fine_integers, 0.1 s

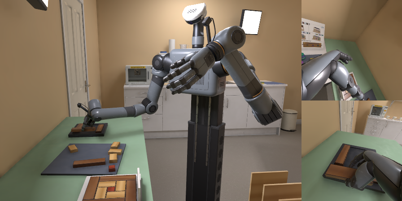R 367 -638 58, 33 -34 -88, -80 -59 -8, 20, tips 17 22 123, 26 71 125, 6 45 64, -14 43 56. L 585 179 469, 25 -87 -43, -84 -42 35, 96, tips 17 13 122, 29 -106 123, 6 -107 125, -18 -107 121. Base. Camera 1163 553 524, -77 -61 -20, -62 78 0
36731,-63813,5757,25755,-13362,7029,1966,1666,2194,12335,2576,7149,12461,560,4472,6375,-1357,4292,5603,58516,17947,46870,19347,-9291,8971,9600,1685,1262,12196,2906,-10595,12350,560,-10687,12460,-1799,-10704,12098,0,0,0

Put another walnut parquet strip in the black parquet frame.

35262,-65089,5229,25396,-14025,6704,445,1960,3588,12034,2480,5833,12138,560,4474,6367,-1347,4296,5595,58474,17964,46888,19344,-9294,8973,9600,1683,1262,12196,2906,-10595,12350,560,-10686,12460,-1800,-10704,12098,-31,-4,0
